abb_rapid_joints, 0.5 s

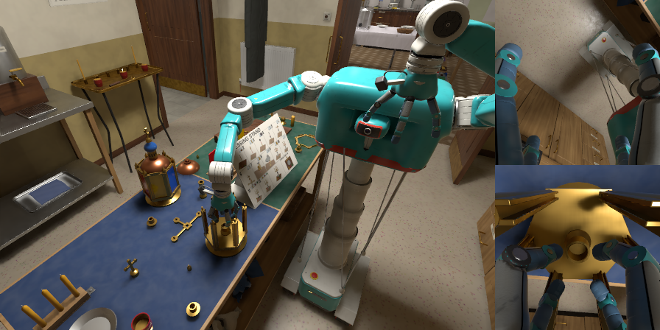R joints 66 51 -73 64 -94 76 64, 560 -364 928, 0 -1 -100, -78 62 -1, 44, tips 0 -29 123, 29 0 123, 0 29 123, -29 0 123. L joints 114 35 -59 75 -67 115 -17, 414 67 1359, 0 0 -100, 0 -100 0, 126, tips 0 73 123, 73 0 123, 0 -73 123, -73 0 123. Torso joints 543. Base. Camera 1055 41 1645, -68 -42 -60, -52 86 -1
T_ROB_R: MoveAbsJ [65.9,51.1,-73.3,63.9,-94.3,75.6,64.0], vmax, fine, tool0;
T_ROB_R: g_MoveTo 43.8;
T_ROB_R: Set_thumb [0.0,-28.5,123.1];
T_ROB_R: Set_index [28.6,0.0,122.8];
T_ROB_R: Set_middle [0.0,28.6,123.1];
T_ROB_R: Set_ring [-28.6,0.0,123.3];
T_ROB_L: MoveAbsJ [114.0,35.4,-58.8,74.5,-66.7,115.2,-17.0], vmax, fine, tool0;
T_ROB_L: g_MoveTo 126.1;
T_ROB_L: Set_thumb [0.0,72.7,123.1];
T_ROB_L: Set_index [72.8,0.0,123.1];
T_ROB_L: Set_middle [0.0,-72.8,123.1];
T_ROB_L: Set_ring [-72.8,0.0,123.1];
Set_torso [542.9];
Set_base [0.0,0.0,0.0];

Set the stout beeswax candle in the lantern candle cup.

T_ROB_R: MoveAbsJ [71.7,59.3,-70.6,74.8,-90.8,84.2,68.6], vmax, fine, tool0;
T_ROB_R: g_MoveTo 43.6;
T_ROB_R: Set_thumb [0.0,-27.9,123.3];
T_ROB_R: Set_index [28.2,0.0,122.6];
T_ROB_R: Set_middle [0.0,29.0,123.4];
T_ROB_R: Set_ring [-28.8,0.0,123.3];
T_ROB_L: MoveAbsJ [114.0,35.4,-58.8,74.6,-66.7,115.2,-16.9], vmax, fine, tool0;
Set_base [-0.1,0.0,0.0];
